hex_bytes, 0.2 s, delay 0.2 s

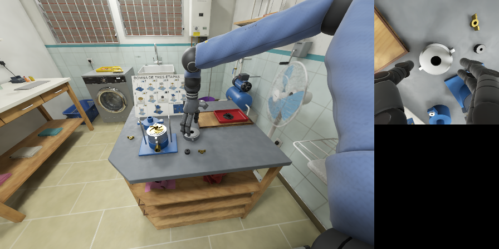R 24 431 582, 0 100 -1, -46 0 -89, 108, tips 0 -66 177, 15 64 179, -15 64 178. Base. Head -12 36. Camera 507, 0 59 81, 100 0 0

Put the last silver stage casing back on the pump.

7FE8008058008008004A8800800800800800800800800800800800800800800
